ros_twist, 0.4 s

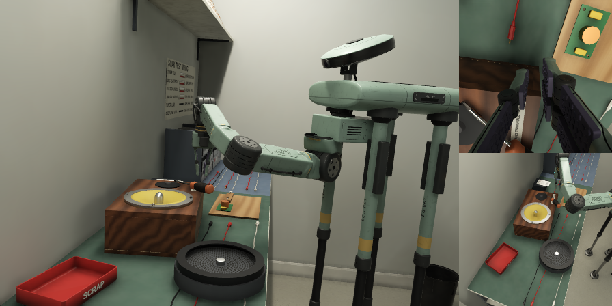R 613 -202 162, 0 -1 -100, -99 11 0, 16. Base. Camera 889 1227 462, -25 -95 -15, -97 25 7

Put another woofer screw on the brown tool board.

twist: {linear: {x: 0.193, y: 0.138, z: 0.066}, angular: {x: -0.02, y: -0.01, z: -1.78}}
gripper: {position: 0.016}
cmd_vel: {linear: {x: 0.000, y: 0.000}, angular: {z: 0.000}}
